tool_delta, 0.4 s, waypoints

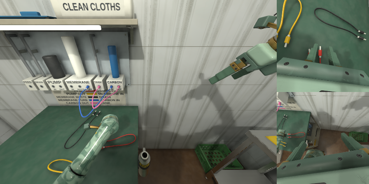R 306 134 297, -20 83 52, 94 1 34, 110. L -257 533 323, -59 79 19, 12 -14 98, 32. Base. Head 0 33. Camera 619, 0 55 84, 100 0 0

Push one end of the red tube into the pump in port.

R500500500500500500500 L484502488505503492500 B500500500
